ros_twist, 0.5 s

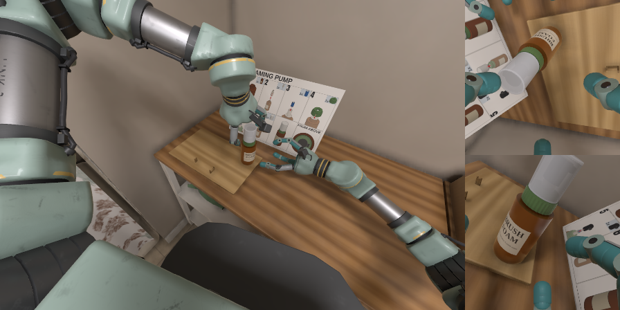R 567 33 907, 31 93 -19, 95 -32 0, 79, tips 0 -79 146, 28 16 147, -28 16 146. L 497 144 1042, 43 3 -90, -90 -3 -43, 83, tips 0 49 146, 43 -25 147, -43 -25 146. Base. Head 20 47. Camera 100 28 1366, 64 23 -73, 34 -94 0

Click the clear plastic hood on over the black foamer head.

right_twist: {linear: {x: 0.000, y: 0.000, z: 0.000}, angular: {x: 0.00, y: 0.00, z: 0.00}}
right_gripper: {position: 0.079}
right_thumb: {thumb_x: 0.000, thumb_y: 0.000, thumb_z: 0.000}
right_index: {index_x: 0.000, index_y: 0.000, index_z: 0.000}
right_middle: {middle_x: 0.000, middle_y: 0.000, middle_z: 0.000}
left_twist: {linear: {x: -0.014, y: 0.002, z: 0.003}, angular: {x: 0.00, y: 0.00, z: 0.00}}
left_gripper: {position: 0.084}
left_thumb: {thumb_x: 0.000, thumb_y: 0.000, thumb_z: 0.000}
left_index: {index_x: 0.000, index_y: 0.000, index_z: 0.000}
left_middle: {middle_x: 0.000, middle_y: 0.000, middle_z: 0.000}
cmd_vel: {linear: {x: 0.000, y: 0.000}, angular: {z: 0.000}}
head: {pan: 0.00, tilt: 0.00}
